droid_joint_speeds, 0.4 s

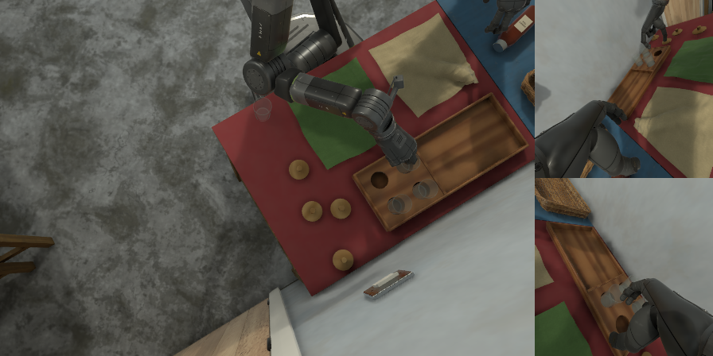R joints 16 23 -10 110 27 -82 2, 470 -227 907, 0 0 -100, 96 28 0, 57, tips 15 11 125, 24 82 125, 7 82 125, -10 40 65, -22 39 59. L joints 22 48 -25 130 52 -79 12, 375 184 977, 0 0 -100, -79 61 0, 68, tips 15 -6 124, 24 -88 125, 6 -88 125, -10 -40 67, -21 -39 60. Torso joints 372. Base. Camera 454 -646 2057, -12 11 -99, 66 75 0

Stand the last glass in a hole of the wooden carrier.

[-0.76, 0.33, 0.50, 0.61, 0.38, 0.08, -0.10, 0.41, 0.000, 0.000, 0.000, 0.000, 0.000, 0.000, 0.000, 0.000, 0.000, 0.000, 0.000, 0.000, 0.000, 0.000, 0.000, 0.00, 0.00, 0.00, 0.00, 0.00, 0.00, 0.00, 0.29, 0.000, 0.000, 0.000, 0.000, 0.000, 0.000, 0.000, 0.000, 0.000, 0.000, 0.000, 0.000, 0.000, 0.000, 0.000, -0.001, 0.000, 0.000, 0.000]
